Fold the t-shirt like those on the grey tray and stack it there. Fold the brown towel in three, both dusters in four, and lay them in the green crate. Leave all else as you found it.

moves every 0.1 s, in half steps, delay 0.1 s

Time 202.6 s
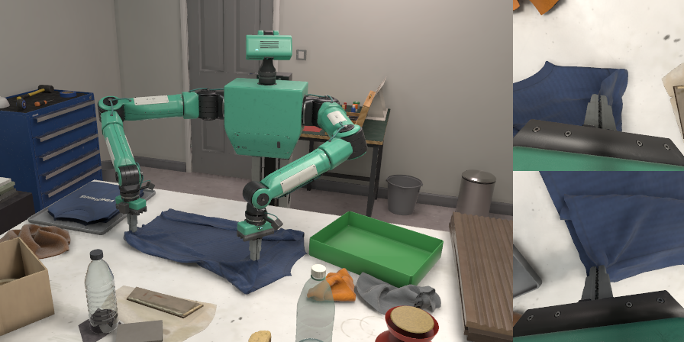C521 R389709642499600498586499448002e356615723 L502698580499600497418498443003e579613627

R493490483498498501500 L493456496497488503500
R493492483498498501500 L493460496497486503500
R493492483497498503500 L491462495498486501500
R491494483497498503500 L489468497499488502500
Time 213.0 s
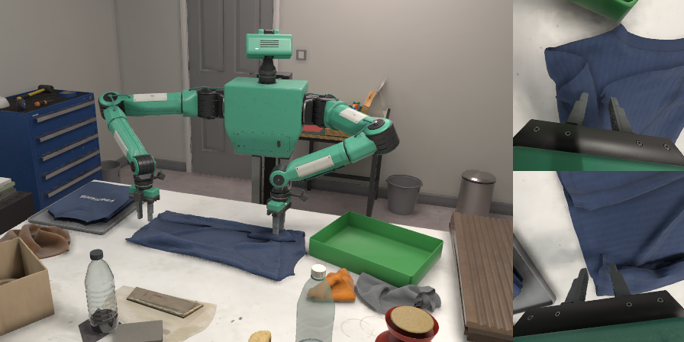C521 R396707664498600494591499459036e352615740 L524708644500600499450500413036e606610633

R515492534504500499500 L503484524500524500500
R521492542504500499500 L504486528500524500500
R526496552505500497500 L507490531500526500500
R526496558 L506490535500526500500
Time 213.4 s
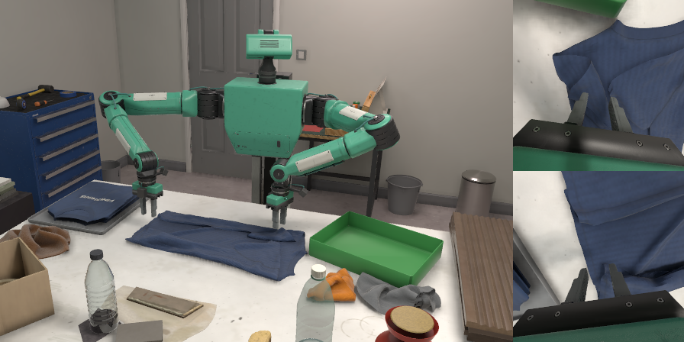C521 R400706672499600497591500459036e351614745 L525705649500600499435500424036e606607633

R528496561502500499500 L506492537500522500500
R528496559 L506494535500520500500
R523498549502500499500 L506498529500516500500
R517498534 L504498520500512500500
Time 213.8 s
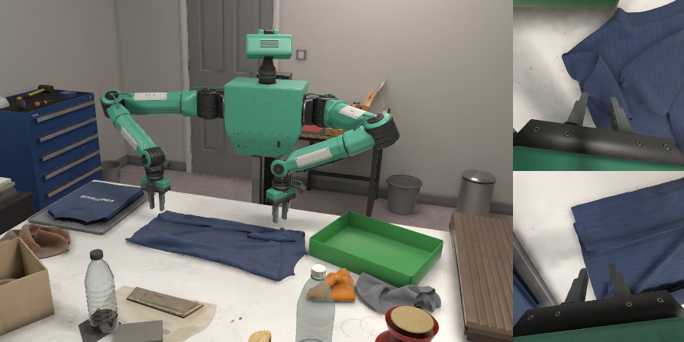C521 R406705684500600499591499459036e351616753 L526703657500600499423500436036e605607632

R509498517 L503500511
hold
hold
hold
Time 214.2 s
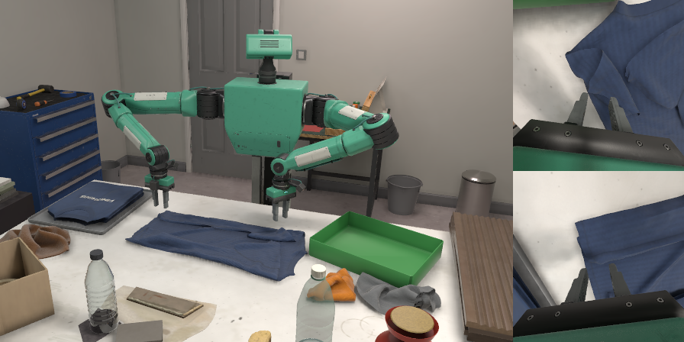C521 R407706688501600500591499459036e351616754 L526703659500600499421500439036e605607632

hold
R501506504 L505500504500492500503
R497516510 L506502508500484500500
R497524511 L507510511500478500500
R497530511 L507518511500474500500
